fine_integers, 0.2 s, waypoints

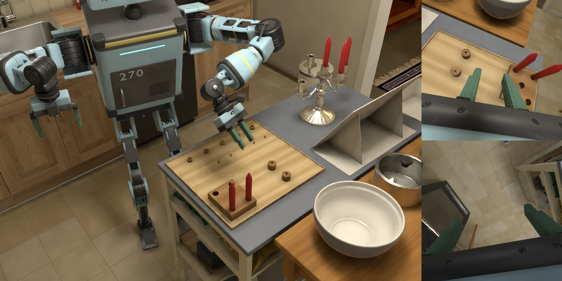R 378 -346 290, 0 0 -100, 0 100 0, 110. L 567 225 184, 63 32 -71, 45 -89 0, 37. Base. Camera 1551 -259 1077, -73 26 -63, 37 93 -4
37842,-34596,28985,1,-31412,-24,11000,56673,22478,18356,-26720,-6400,-11104,3746,0,0,0

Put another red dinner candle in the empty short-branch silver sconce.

37797,-34664,28980,-18,-31409,-17,11000,62998,16734,14356,-27024,-5777,-11276,3746,2,-3,-1
